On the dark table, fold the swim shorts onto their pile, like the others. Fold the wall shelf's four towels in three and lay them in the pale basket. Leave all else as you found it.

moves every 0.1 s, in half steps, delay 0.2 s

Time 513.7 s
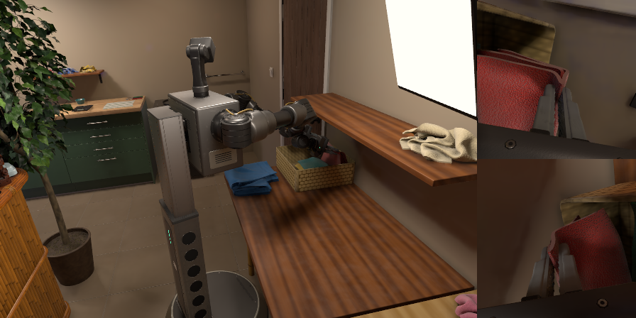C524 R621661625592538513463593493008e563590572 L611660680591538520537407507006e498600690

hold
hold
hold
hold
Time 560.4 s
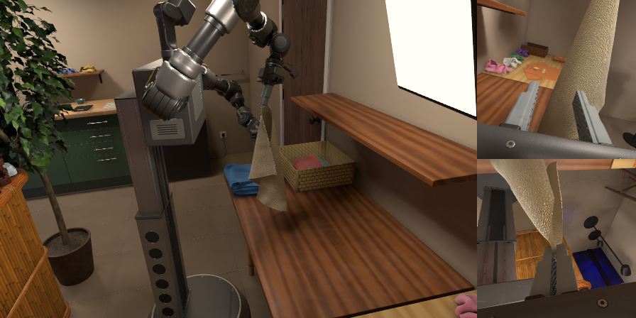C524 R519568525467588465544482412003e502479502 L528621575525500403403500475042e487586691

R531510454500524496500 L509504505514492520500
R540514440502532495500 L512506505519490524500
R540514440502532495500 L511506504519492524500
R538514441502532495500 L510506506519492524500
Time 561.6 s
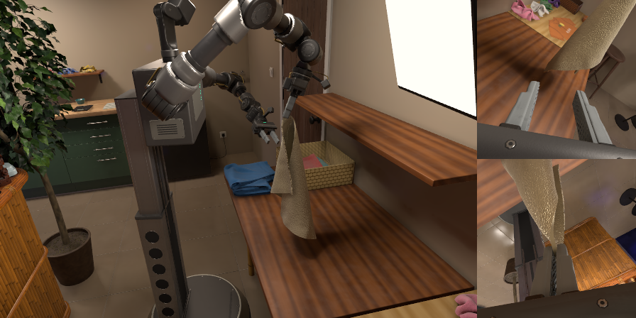C524 R536574500461591486492482402003e511487476 L533624579531540414414473456042e490573694

R534508456500520496500 L509502509512478525500e525474492
R535508454500518496500 L509502509511476526500e528472488
R537508448500518496500 L511500508511476526500
R537508448501518497500 L512500505511476526500
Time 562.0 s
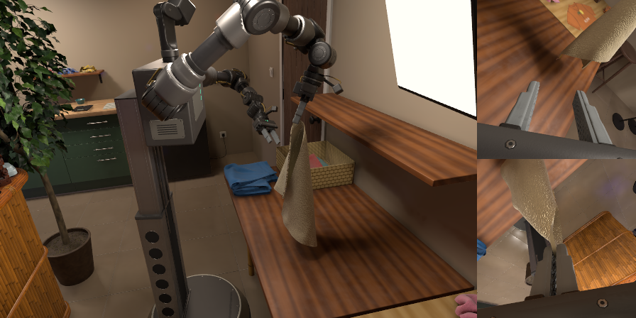C524 R543576491462592493475483405003e513491470 L534625580533553422426464444042e494569692

R536506451501518497500 L510500506510476524500
R535506454500520496500 L508500507510478524500
R534506456500520496500 L507500510511478526500
R531506460501518497500 L508498507511476526500
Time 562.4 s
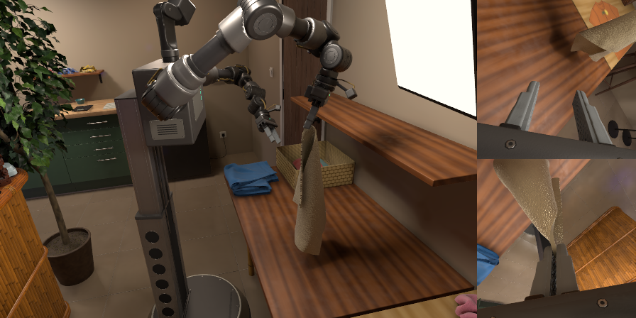C524 R550577481463593499463484408003e515494467 L537625582535564432444456430042e500564690

R529508463501518497500 L508498507511476526500
R526510467500518496500 L505500506511476526500
R523512471500518496500 L504500509511476526500
R518512478499518498500 L500500509511476526500
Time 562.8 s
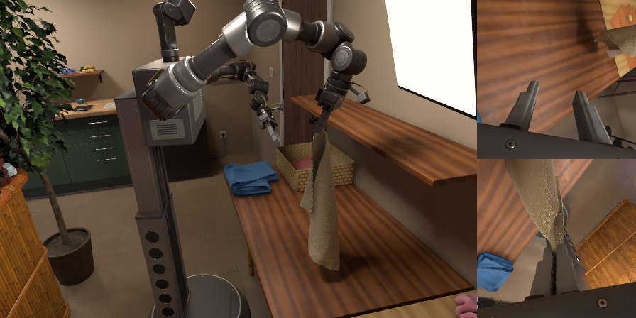C524 R557579473466594504451486414003e517498465 L538625583533575442464453419042e507557684

R513512485499518498500 L498500510512476525500
R506516495499514498500 L500502509511476522500
R501520502501510497500 L500502509507476519500
R495530509 L498502510506474517500e519474475
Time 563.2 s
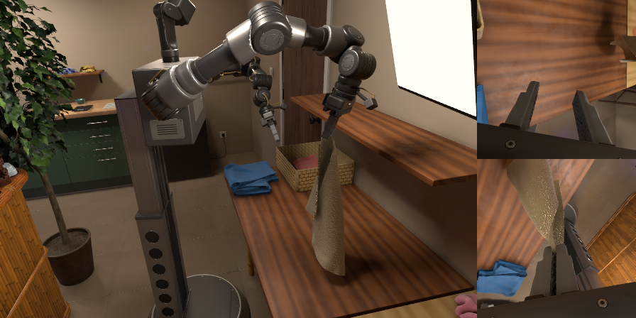C524 R561581468468594508440486421003e519503462 L539625585528584453486455412042e514550678

R491536518499502498500 L496500511505474515500e516474479
R486542525 L497500513506476513500
R486542529498500496500 L497500513505476511500
R485546532498498496500 L495504513506476513500
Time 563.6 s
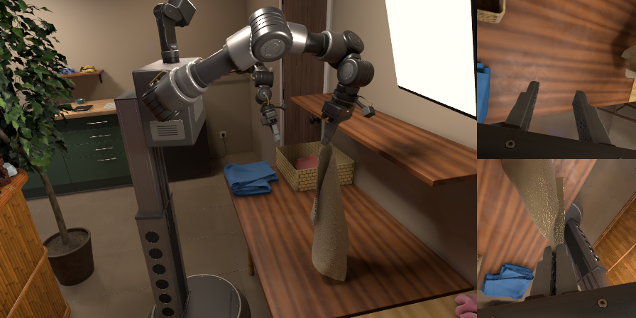C524 R560587469469595509437487424003e519507457 L538626587525589461508458409042e518545673

R485542532498498496500 L496500511504476512500
R483542533496498497500 L496500511505478511500
R480542537496498497500 L495502512505480511500
R478542542496496496500 L496500511505480511500
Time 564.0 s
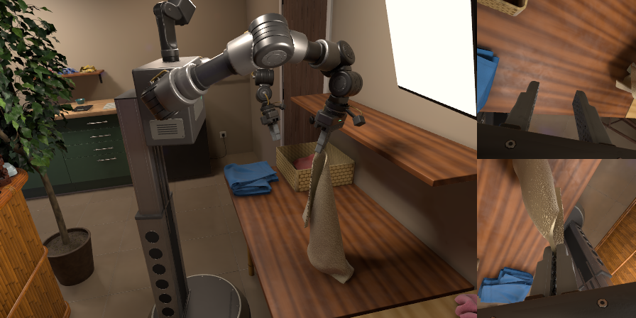C524 R557596476471595507438487423003e520511452 L538626590523592468526463411042e520542670

R477542543 L496500511505478511500
R477540543496498497500 L494500510504478512500
R477542540496498497500 L494502510504478512500
R478542542496496496500 L495500509504478509500
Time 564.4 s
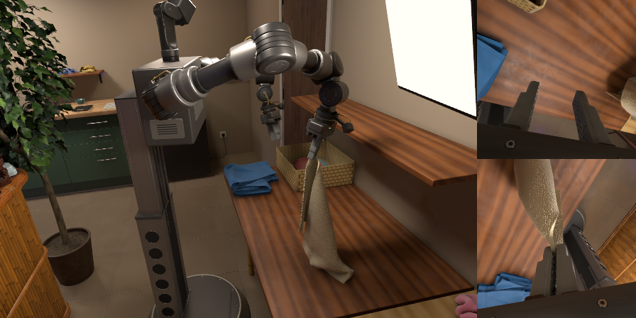C524 R553605483473596504439486422003e521515451 L537626592520595475542468415042e522540667

R477544545496496496500 L495500509504478509500
R477542543496496496500 L495500509504480509500
R477544543496498496500 L495500509503478510500
R478544542496498496500 L495500509502478508500e503488492
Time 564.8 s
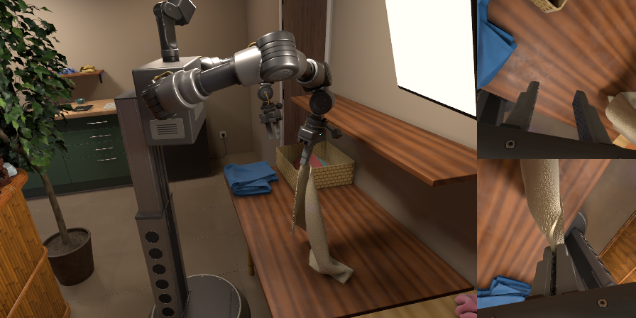C524 R549613492475597500440485421003e524520453 L536626594517596480556474422042e523538665

R478544542496496496500 L495500507501478506500
R477546543e516526532 L495500507502478508500
R477546543496496496500e516524537 L496500506502478508500
R477546543e516526541 L496500506502478508500
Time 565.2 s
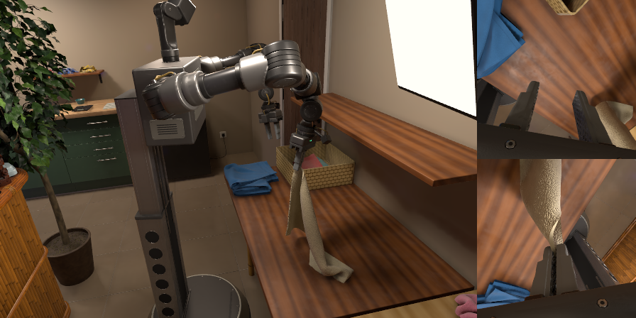C524 R544622500478598496442484420003e527526458 L535626595514598484569478431042e524536663

R477546543496496496500e516530541 L495500507504478507500
R478546542496496496500 L495500509504478507500
R478546542496496496500 L495500509502478508500
R478546542496498496500 L495500507502478508500
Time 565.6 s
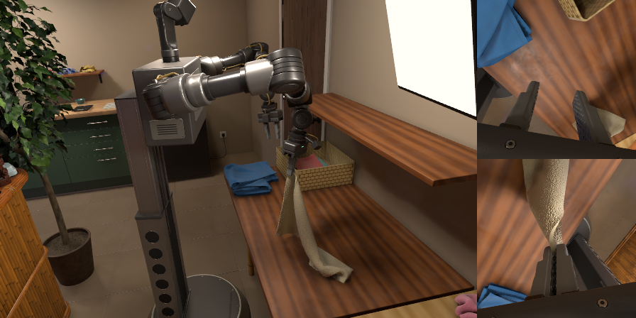C524 R540632509481598493443483420003e531531466 L535626597511599487580483442042e524535662

R478546542496498496500 L495500507504480507500
R478546542496496496500 L495500507505480506500
R477548540494496496500 L493500508507480505500
R477548540493496495500 L493500508505480506500
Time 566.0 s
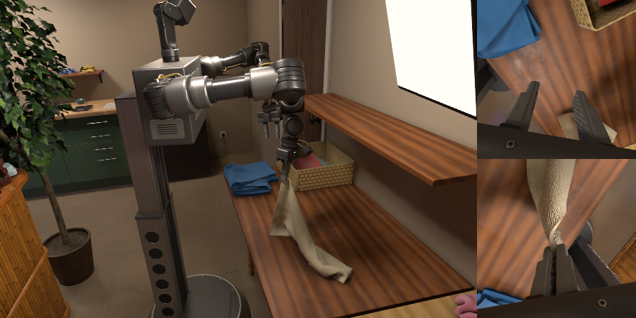C524 R536641517484598490444482419003e533539475 L534626598508599490588489455042e525535661

R479548539495496494500 L493500508505480506500
R479548539496496496500 L494500510505478506500
R479548539496496496500 L491500509505480506500
R479548539496496496500 L493500508505480506500
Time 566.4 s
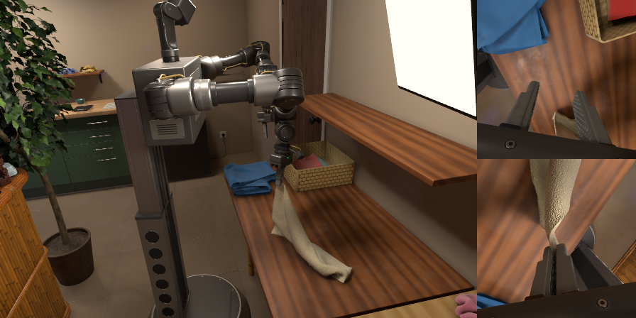C524 R531651525487598485446481418003e534547487 L532626600505600495594494467042e526534659

R480546537496496496500e493536562 L493500508505482506500
R487530524 L494500505504488504500
R494510510499498498500
hold
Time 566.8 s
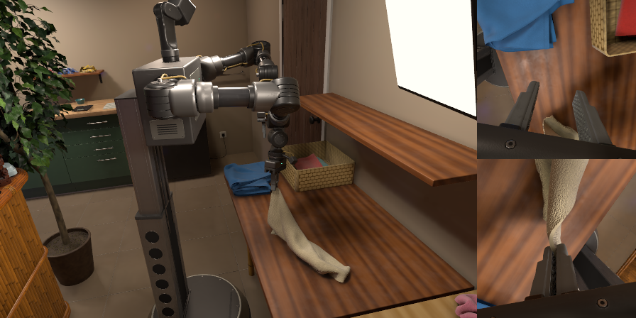C524 R527661533490598482448479417003e533555498 L531626602501600499598499481042e526534658

hold
hold
R500500500
hold
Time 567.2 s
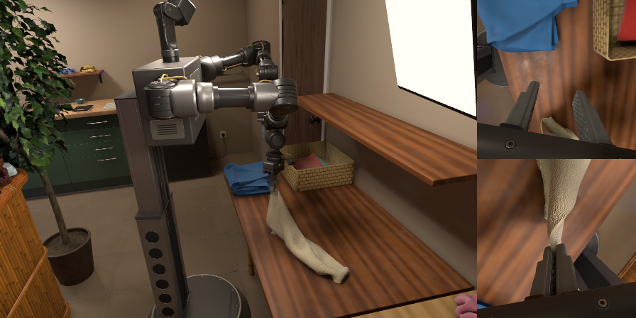C524 R527662535491598481448480417003e533556500 L531626602500600500599500483042e527534657

R501502502
hold
hold
hold
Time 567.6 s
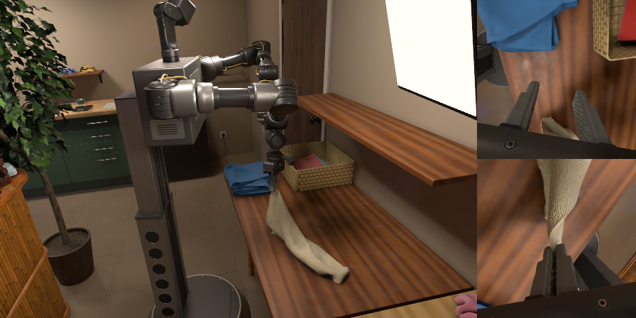C524 R527662535491598481448480417003e533556500 L531626602500600500598500483042e527534657

hold
R500506500 L500506500
R500518500e499518503 L500518500e500512500
R500534500e499534503 L500534500e499528498
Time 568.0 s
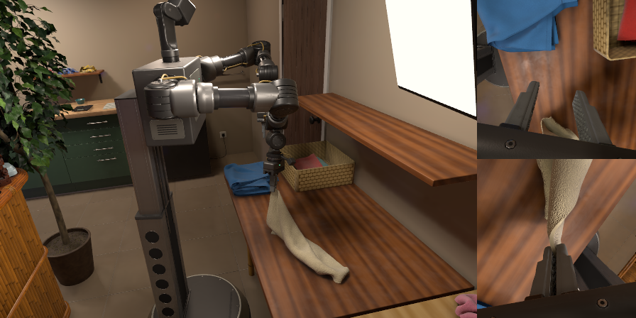C524 R527662535491598481448480417003e533556500 L531626602500600500598500483042e527534657

R500546500e499546503 L500546500e500544500
R500550500e499548503 L500550500e500548500
R500552500e499552503 L500552500e500550500
R498548501e499550503 L500548500e500548500
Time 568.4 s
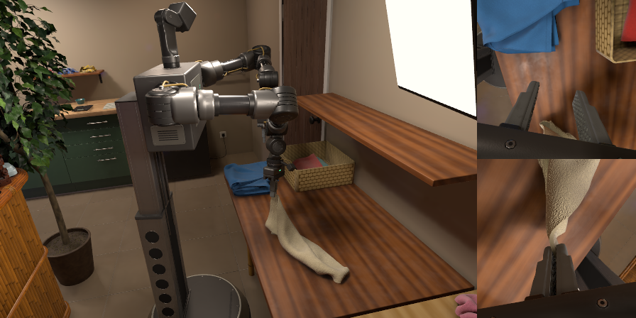C524 R527670535491598481448480417003e533562501 L530634602500600500598500483042e527539657

R500544500e499546503 L500544500e500546500
R499540498e501540502 L500540500e500540500
R499542498e501542502 L500542500e498542501
R500544500e500546500 L500544500e498546501
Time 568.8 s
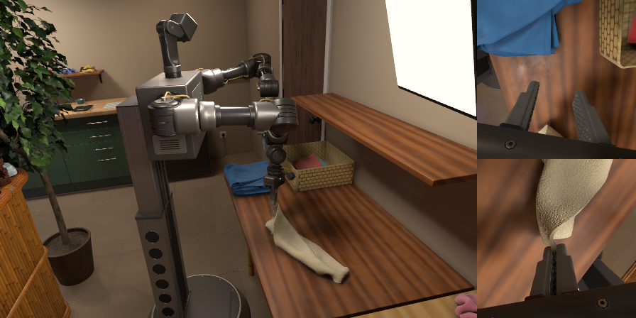C524 R527680535491598481448480417003e533571501 L531643602500600500598500483042e527549657

R500548500e500550500 L500548500e500548500
R500546500e499548503 L500548500e500546500
R500542500e499544503 L500542500e500544500
R500538500e499540503 L499538498e498540501
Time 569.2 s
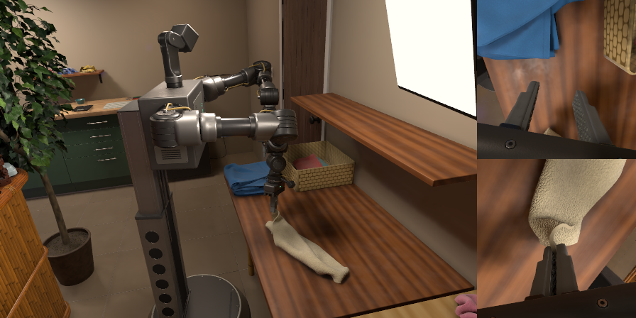C524 R527689535491598481448480417003e533581501 L531653602500600500598500483042e527558657

R500536500e500540500 L500536500e498538501
R499532498e500534500 L500532500e498534501
R499520498e500522500 L500520500e496522502
Re501510502
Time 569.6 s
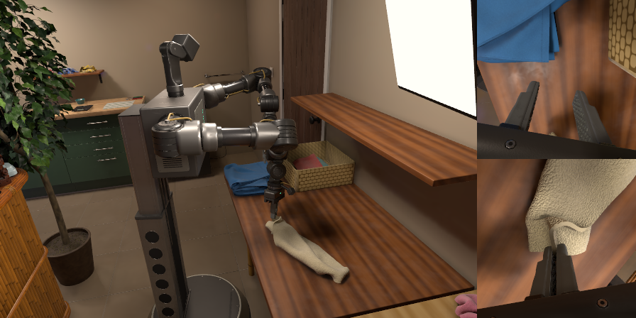C524 R527697535491598481448480417003e533589501 L531661602500600500598500483042e527566657

hold
hold
hold
R500502500
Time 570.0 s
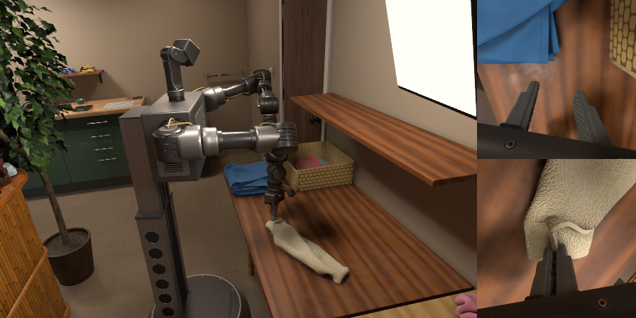C524 R527698535491598481448480417003e533591500 L531662602500600500598500483042e526569657

R499502503
R495504507
R487506515
R486510521
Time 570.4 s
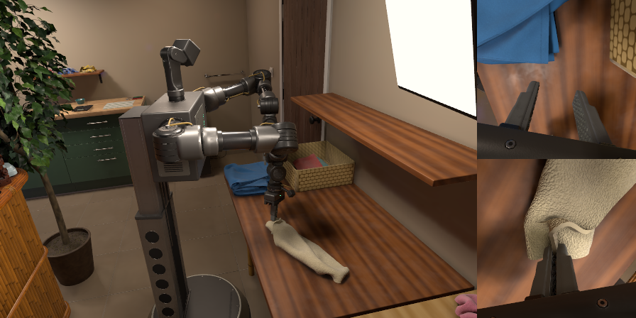C524 R527698535491598481448480417003e533592500 L531662602500600500598500483042e526569657

R485510523
R486510521
R486508521
R491506513498500501500
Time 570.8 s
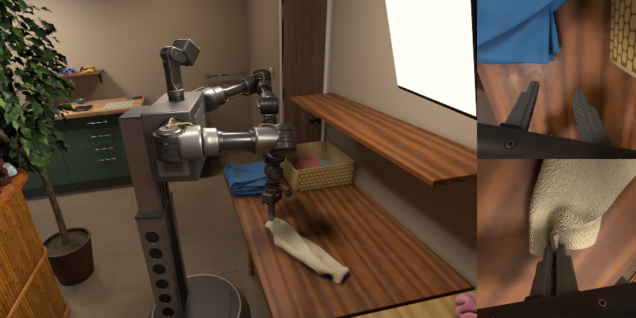C524 R524700539491598481448480417003e532594504 L531662602500600500598500483042e526569657

hold
hold
hold
hold
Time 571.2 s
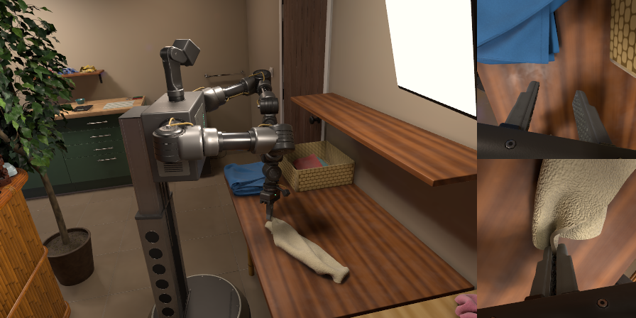C524 R522701541491598481448479417003e531595507 L531662602500600500598500483042e526569657

hold
R499500498
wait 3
R501492497504502503500 L500490491502512495500
R502482495509506505500 L500480482501526488500e505470478
R503476492512508505500 L499474476502534486500e505450464
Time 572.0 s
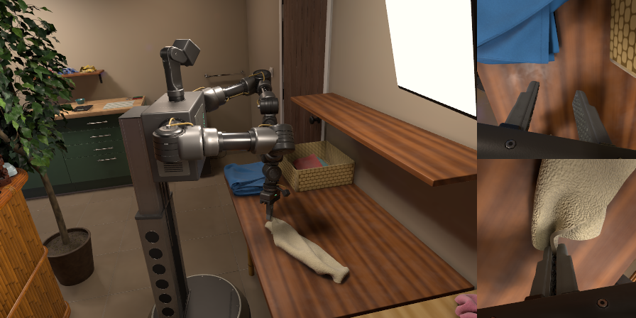C524 R522701541491598481448479417003e531595507 L531662602500600500598500482042e526569657

R502474490510508506500 L500476473504534485500
R503476492510506506500 L500476473505534487500
R504476494510506506500 L498478474505534487500
R504476496510506506500 L501480475502532486500
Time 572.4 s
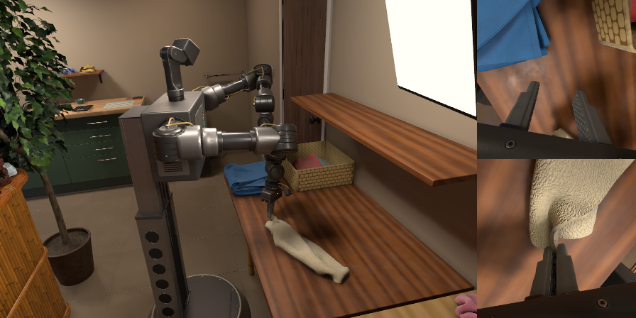C524 R523696539486598488445483419003e533592500 L531658597510600501592491461042e527561651

R504476494510508506500 L500482473502532486500
R503478492511508508500 L501482470502534486500
R505478491511508508500 L500482469505534487500
R505476491510506506500 L500484469505534487500
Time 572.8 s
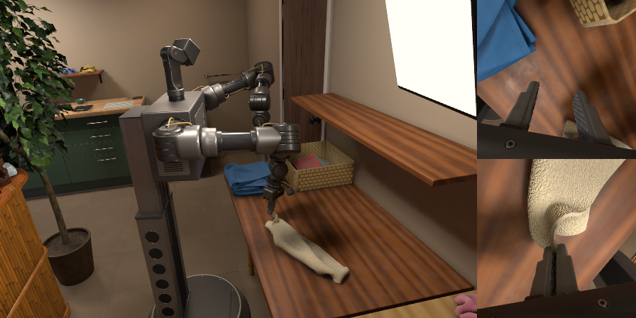C524 R524692538482598496442486420003e534590491 L531654592519598500579484441042e529558645

R505476493510506506500 L500486469502534486500e500472460
R505478493510508506500 L500488469502534486500e497464459
R505478493510508506500 L500488469502532486500e497468459
R505478491512508505500 L498490465505532487500e505484464
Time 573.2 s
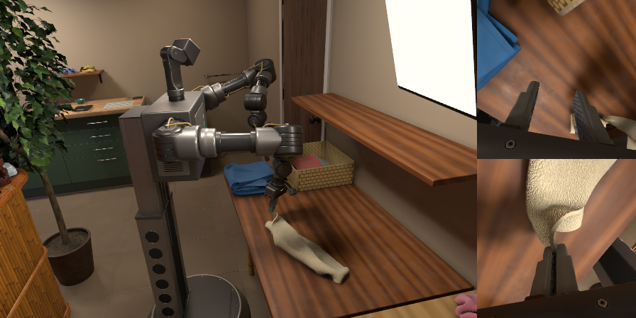C524 R525687537477597503439488422003e534588483 L531651586528596496561479424042e530554638

R505478491512506507500 L501492466505534487500
R506478490511506508500 L500494464504534485500
R507478492510508506500 L500494464502534486500
R507478492510508506500 L500496464502534486500
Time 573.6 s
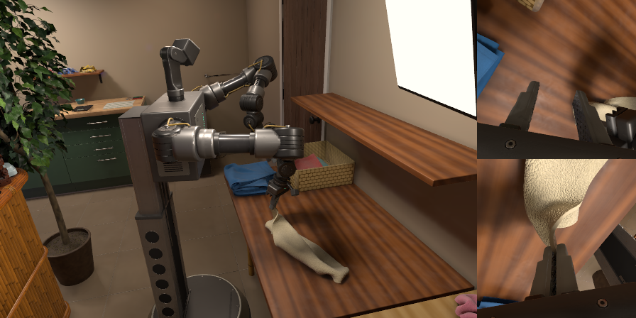C524 R526683535473596512435492424003e534586475 L531649579536593491539476411042e530550630

R505478493510508506500 L500498464503534487500
R506478490510506506500 L499498462503532487500
R506478490510506506500 L499498462502532486500
R506478490510508506500 L498500461504534485500
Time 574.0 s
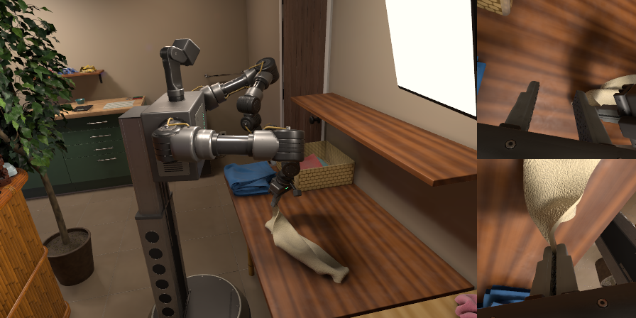C524 R527678533470593520432493427003e532585467 L531648572542589484515475404042e531552625

R506478490510508506500 L500502460504534485500
R508478489510508506500 L499502458502534486500
R509478491512506505500 L499504458502534486500
R509480491512506507500 L499504458502532486500e507522483
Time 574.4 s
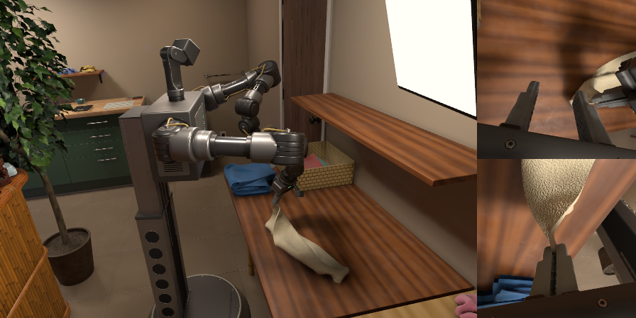C524 R528674531467590528429495430003e531585460 L531648564546586475490477403042e533555620

R508480489511506508500 L499506458502532486500e507524488
R508480489510508506500 L498506456503534487500
R510478488510508506500 L500506455503534487500
R510478488510508506500 L500508455502532486500
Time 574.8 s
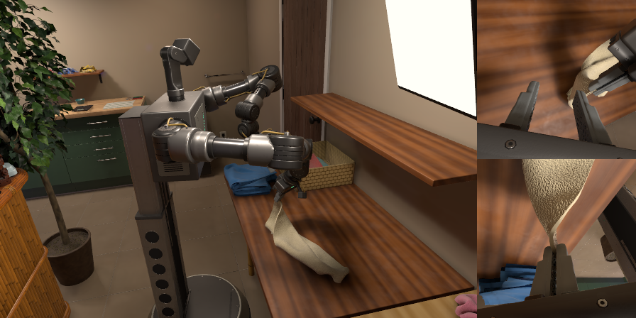C524 R530670529464586536426497433003e529585454 L531649555547581466466481408042e534559617

R510480488510506506500 L499510453502532486500
R510480488510506506500 L498510452502534486500
R510480488510508506500 L498512452502534486500
R511478490510508506500e489498474 L499514453504534485500
